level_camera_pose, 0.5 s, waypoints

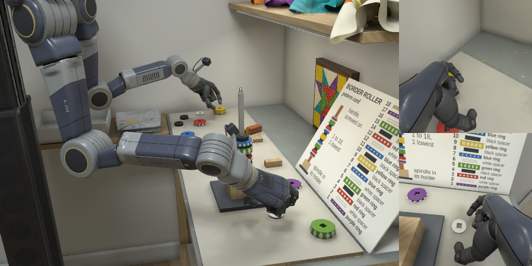R 140 499 825, 6 88 46, 99 0 -13, 39, tips 15 10 115, 15 83 116, 6 44 74, -10 40 66, -21 39 60. L 46 464 1523, 43 88 -19, -37 -1 -93, 39, tips 15 -10 115, 15 -84 116, 7 -44 74, -10 -41 66, -22 -39 60. Base. Camera 544, -2 35 94, 100 5 0
R535625456506588546599500487039t500500500i500500500m500500500r500500500l500500500 L511616631543588481463499407039t500500500i500500500m500500500r500500500l500500500 B500500500

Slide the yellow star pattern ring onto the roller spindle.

Rm500500499 L510621659546588490478500402039t499500499m500500499r500500499
